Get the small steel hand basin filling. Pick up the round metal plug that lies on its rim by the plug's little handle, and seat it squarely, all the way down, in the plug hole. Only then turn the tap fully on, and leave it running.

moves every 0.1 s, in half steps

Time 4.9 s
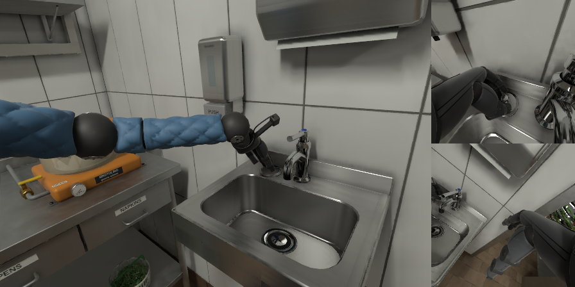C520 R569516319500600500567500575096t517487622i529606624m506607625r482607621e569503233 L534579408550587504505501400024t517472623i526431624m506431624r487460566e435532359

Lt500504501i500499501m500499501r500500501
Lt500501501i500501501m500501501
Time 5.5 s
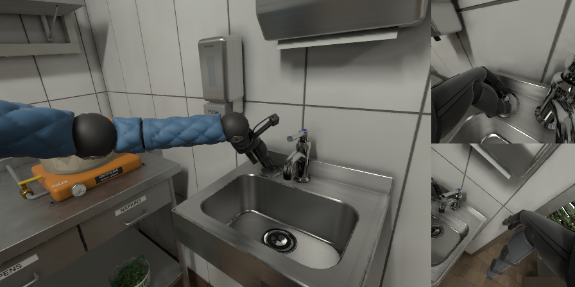C520 R569516319500600500567500575096t517487622i529606624m506607625r482607621e569503233 L533578408550587504505502400018t517470624i525436625m506435625r487460566e435531359

Lt500500499i500499500m500506499
Lm500506499
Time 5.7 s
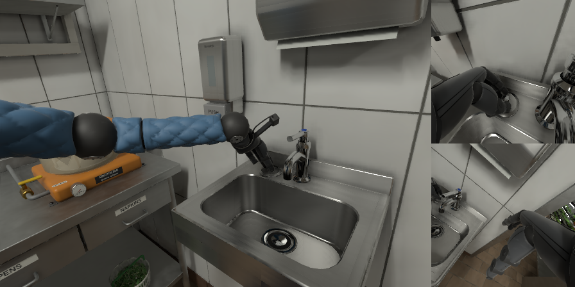C520 R569516319500600500567500575096t517487622i529606624m506607625r482607621e569503233 L533578408550587504505502400016t517470624i525435625m506438625r487460566e435531359

Lt500498499i500502499m500501499
Lt501484496i499509498m500506497r500500499
Lt503471490i499515496m500513494r500500497
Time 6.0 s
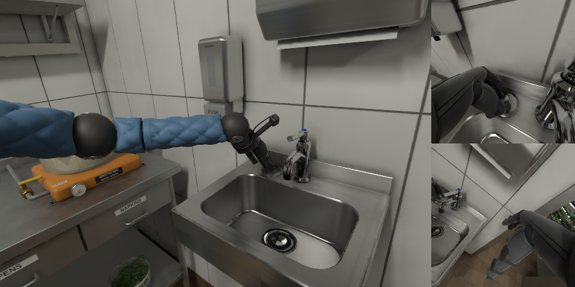C520 R569516319500600500567500575096t517487622i529606624m506607625r482607621e569503233 L533579408550587504505501400014t517468623i525436624m506439624r487460566e435532359

Lt504469487i499517494m500515493
Lt503476491i499515495m500510496r500500497
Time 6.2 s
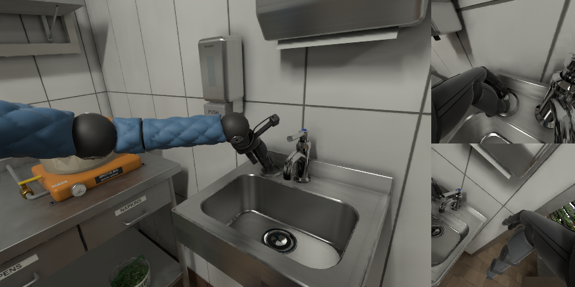C520 R569516319500600500567500575096t517487622i529606624m506607625r482607621e569503233 L533579408550587504505501400010t516466623i525436625m506441623r487460565e435532359

Lr500500497
Li499516495m500508497r500500497
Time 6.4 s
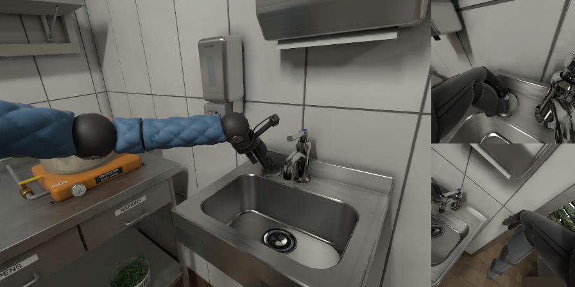C520 R569516319500600500567500575096t517487622i529606624m506607625r482607621e569503233 L533579408550587504505501400010t516466623i525436625m506442623r487460562e435532359

Lr500500497
L497496499
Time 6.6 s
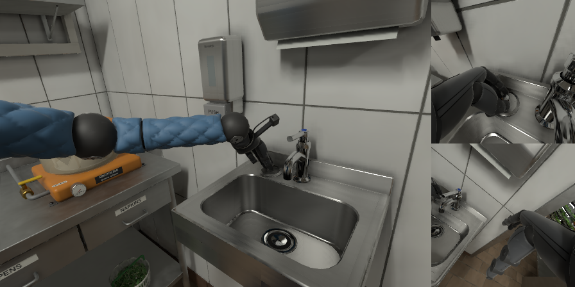C520 R569516319500600500567500575096t517487622i529606624m506607625r482607621e569503233 L533579408550587504505501400010t516466623i525436625m506442623r487460560e435532359

L495482494t504476490r500499497
L491468486500502500500
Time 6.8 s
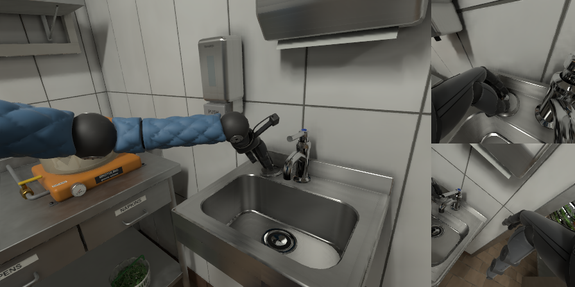C520 R570516319500600500567500575096t517487622i529606624m506607625r482607621e569503233 L533578407550587504505501400010t516466623i525436625m506442624r487460559e434531359

L485468463500514500500e469494519
L480478439500526500500t504477491i499516494r500499499e452500525
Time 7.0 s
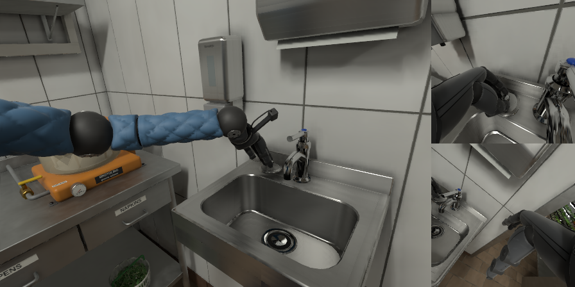C520 R570516319500600500567500575096t517487622i529606624m506607625r482607621e569503233 L533575405550587503503501400010t516465623i525436625m506442624r487459558e430531362

L478492426500532500500t505475490i499517493e448508520
L480502421500536500500t505472488i498519493m500510495r500499499e451510514
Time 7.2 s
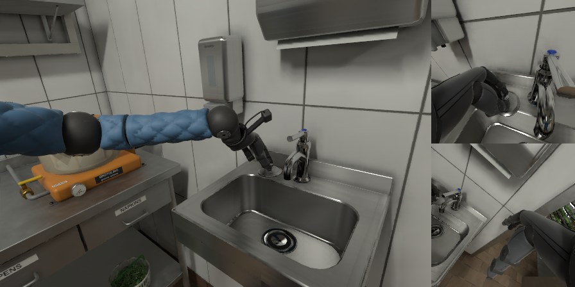C520 R569516319500600500567500575096t517487622i529606624m506607625r482607621e569504233 L530573396549587496489502401010t516465623i525436625m506442624r487458557e424532364

L483510422500538500500t506469485i498521492m500511494r500499499
L485520425500538500500t506467484i498522491m500512494
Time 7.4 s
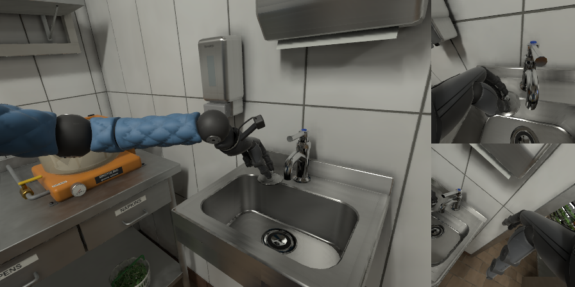C520 R569516319500600500567500575096t517487622i529606624m506607625r482607621e569503233 L528574387548587489475502403009t516465623i525436625m506443623r486458556e419533365

L491532434499538498500t505470486i498521492m500510495
L496544444499538498500t504477491i499517494m500506498
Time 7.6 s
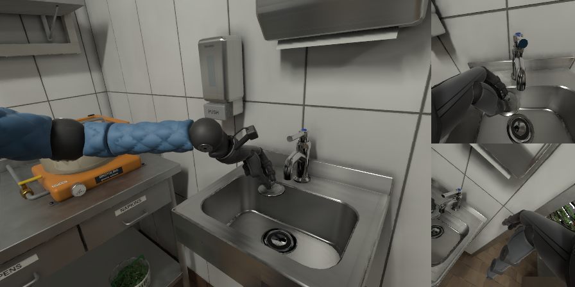C520 R569516319500600500567500575096t517487622i529606624m506607625r482607621e569504233 L527577381547587484464502407008t516465623i525436625m506444623r486457556e415535365

L504558456498536501500m500505498
L509570467500534500500t504477491
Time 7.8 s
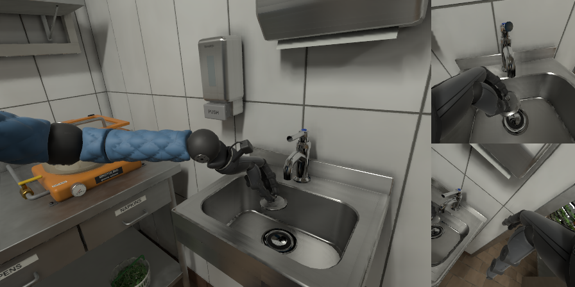C520 R569516319500600500567500575096t517487622i529606624m506607625r482607621e569504233 L527583375544587477451502413009t516465623i525436625m506443623r486457556e415537365

L512570479499528498500t505474489i498519493m500507497e521512488
L512564488500520500500t505470487i498521492m500509496e527506487
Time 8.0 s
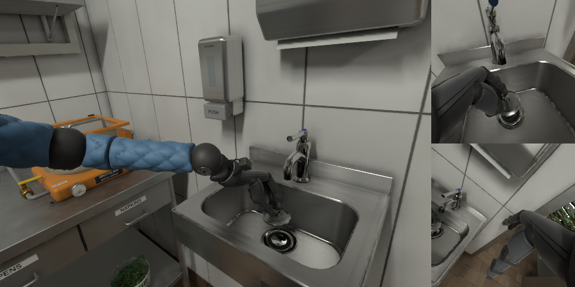C520 R569516319500600500567500575096t517487622i529606624m506607625r482607621e569504233 L529593371541587470439502421009t516465623i525436625m506443623r486457556e416538363

L511542495500512500500t506467484i498523491m500510495
L507528497500508500500
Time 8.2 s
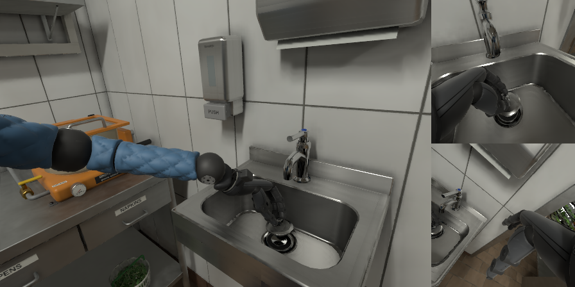C520 R569516319500600500567500575096t517487622i529606624m506607625r482607621e569503233 L530598371539587469435502424009t516465623i525436625m506443623r486457556e419539362

L502514499t505471486i498521491m500509496
L499506498t504478491i499518493m500505498
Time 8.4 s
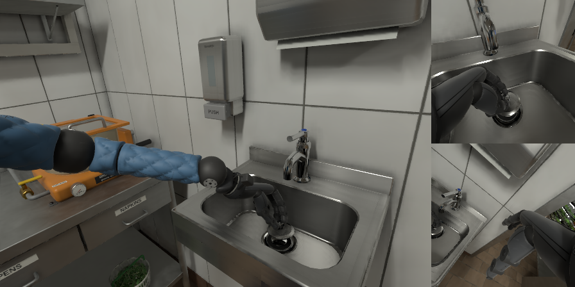C520 R569516319500600500567500575096t517487622i529606624m506607625r482607621e569503233 L531601371538587468433502425008t516465623i525436625m506443623r486457556e420539361

hold
hold
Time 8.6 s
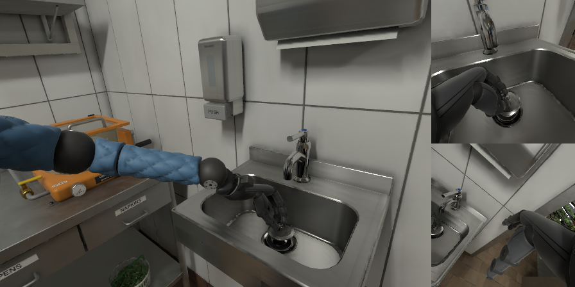C520 R569516319500600500567500575096t517487622i529606624m506607625r482607621e569503233 L531602371538587468434502425009t516465623i525436625m506443623r486457556e420540361

L499496498
hold
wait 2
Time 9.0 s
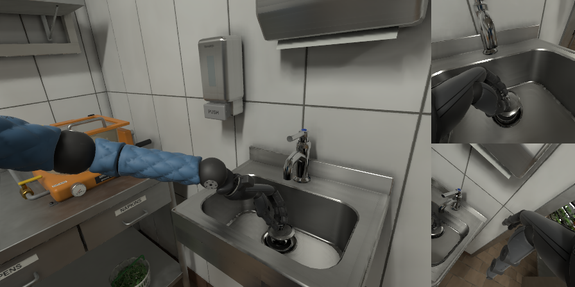C520 R569516319500600500567500575096t517487622i529606624m506607625r482607621e569503233 L531602371538587468434502425009t516465623i525436625m506443623r486457556e421540361

L494512501
L493526503500502500500
